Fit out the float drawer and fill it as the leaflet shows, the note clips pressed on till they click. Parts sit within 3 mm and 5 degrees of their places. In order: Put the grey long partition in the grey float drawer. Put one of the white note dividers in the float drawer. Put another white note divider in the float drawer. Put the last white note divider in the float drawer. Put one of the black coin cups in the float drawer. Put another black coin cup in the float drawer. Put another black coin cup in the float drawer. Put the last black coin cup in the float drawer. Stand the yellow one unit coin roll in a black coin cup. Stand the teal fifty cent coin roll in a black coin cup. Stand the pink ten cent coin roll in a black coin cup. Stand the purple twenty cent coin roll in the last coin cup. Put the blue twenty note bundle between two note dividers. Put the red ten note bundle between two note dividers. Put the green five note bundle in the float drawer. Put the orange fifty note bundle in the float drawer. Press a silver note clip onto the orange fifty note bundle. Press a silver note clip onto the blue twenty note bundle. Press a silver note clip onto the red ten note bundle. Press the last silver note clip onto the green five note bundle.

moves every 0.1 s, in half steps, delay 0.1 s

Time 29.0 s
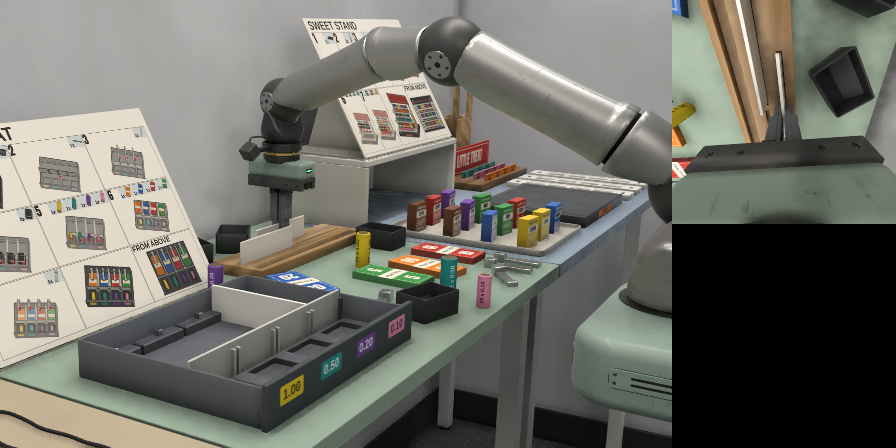C513 R479599647500600500414500551003e543516588

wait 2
R500486500
R500472500
R500462500
R501458497499498498500
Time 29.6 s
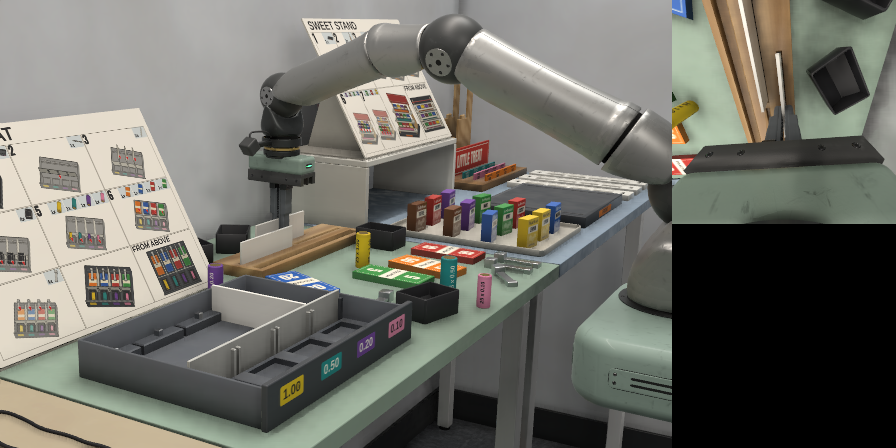C513 R478596647500600500414500551003e544514588

R498444481500486500500
R495432458500472500500
R492438428500466500500
R491458409499464498500e511452439
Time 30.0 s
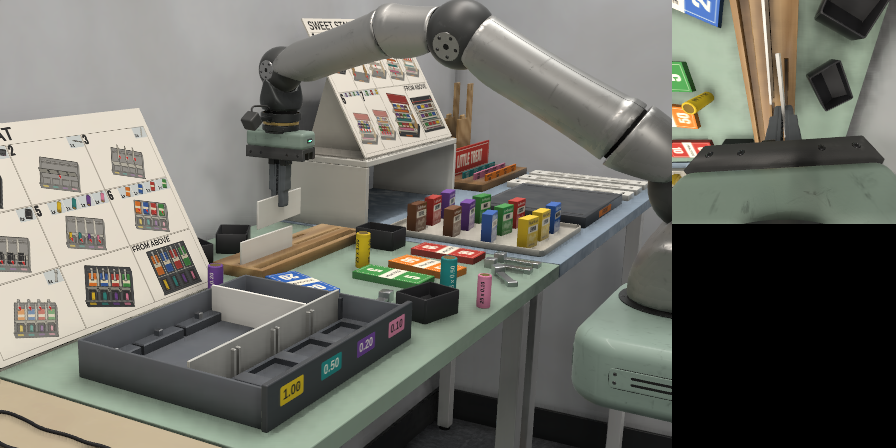C513 R478583642500600500409500541003e546508585

R491474398499464498500
R490484396500464500500
R490490396500464500500
R489496394500464500500
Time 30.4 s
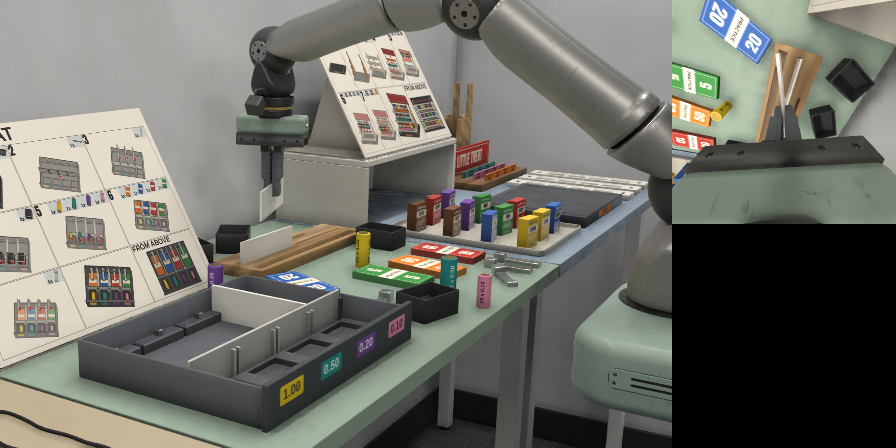C513 R476577620500600500401500514003e549497571

R489500394500464500500
R489498394500464500500
R489498394499464498500
R489500394500464500500
